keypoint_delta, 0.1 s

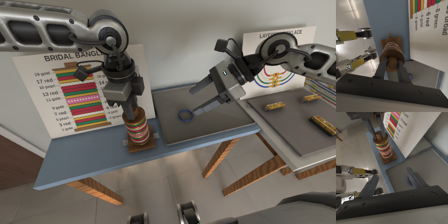R 85 266 286, -71 71 0, 0 0 100, 79. L -107 285 258, 0 100 0, 12 0 99, 29. Base. Head -11 48. Camera 453, 0 75 67, 100 0 0

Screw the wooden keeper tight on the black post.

R500500500499501500499501500 L500500501514500481487500518 B500500500
